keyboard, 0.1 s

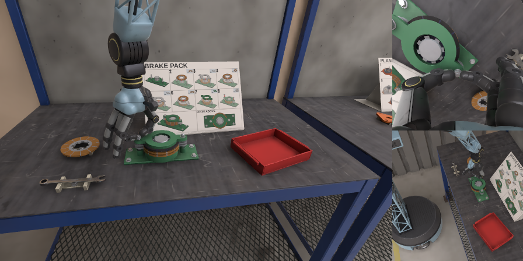R -177 369 605, 0 100 0, -68 0 -73, 8, tips 0 -17 157, 30 95 177, 0 15 160, -30 96 176. Base. Camera 447, 2 49 87, 100 -4 0

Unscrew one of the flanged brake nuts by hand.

> e7 thumb 0 -2 1 middle 0 2 1
